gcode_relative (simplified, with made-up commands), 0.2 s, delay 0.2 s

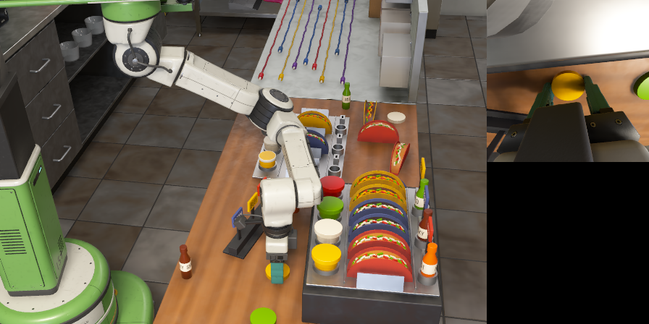R 653 -358 834, 0 0 -100, -9 -100 0, 57. Base. Camera 595 -1459 1917, -1 82 -57, 100 -2 -4

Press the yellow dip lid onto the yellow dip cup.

G91 G1 X-0.2 Y6.9 Z31.2 A0.0 B0.0 C0.0 S52.6
